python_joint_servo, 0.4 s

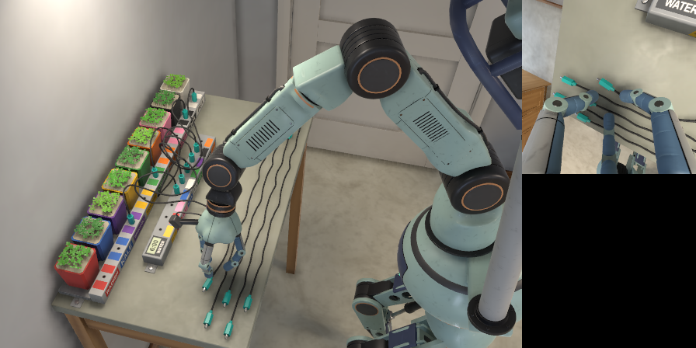R joints -16 26 104 23 35 98, 462 211 903, 6 30 -95, -18 -94 -30, 37, tips 0 -26 147, 23 13 147, -23 13 146. Torso joints 250. Base. Camera 214 810 1909, 16 -65 -74, -97 -23 0
arm.servo_j([-0.285, 0.454, 1.824, 0.408, 0.610, 1.717])
arm.gripper.move(0.037)
arm.move_thumb(0.000, -0.026, 0.147)
arm.move_index(0.023, 0.013, 0.147)
arm.move_middle(-0.023, 0.013, 0.146)
torso.move(0.250)
base.move(0.000, 0.000, 0.000)

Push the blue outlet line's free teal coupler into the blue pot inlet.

arm.servo_j([-0.307, 0.506, 1.780, 0.378, 0.598, 1.769])
arm.gripper.move(0.025)
arm.move_thumb(0.000, -0.020, 0.147)
arm.move_index(0.018, 0.010, 0.147)
arm.move_middle(-0.019, 0.011, 0.146)
